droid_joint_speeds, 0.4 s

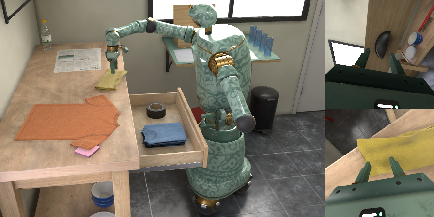R joints 118 21 -104 62 -108 106 -157, 646 -164 925, -1 1 -100, 30 95 0, 54. L joints 3 60 -102 125 -60 -131 69, 198 252 772, 100 0 0, 0 1 -100, 55. Torso joints 201. Base. Camera 679 1768 1737, -15 -86 -49, -99 16 1

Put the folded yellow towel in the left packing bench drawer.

[-0.02, 0.00, 0.00, -0.01, 0.00, -0.02, 0.01, 0.51, 0.00, 0.00, 0.00, 0.00, 0.00, 0.00, 0.00, 0.50, 0.000, 0.000, 0.000, 0.000]
